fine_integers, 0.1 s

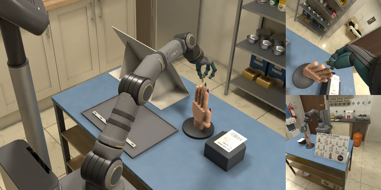R 647 130 268, 0 0 -100, 96 -29 0, 9, tips 18 35 104, 18 47 103, 4 68 106. Base. Camera -349 -677 1111, 52 61 -59, 76 -65 0
64737,13021,26759,-25233,-18684,-61,929,1814,3548,10436,1806,4680,10317,359,6793,10554,0,0,0

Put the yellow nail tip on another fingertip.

64517,12532,25747,-24772,-18338,828,0,1871,3950,10283,1730,4379,10198,355,6810,10558,-1,-8,0
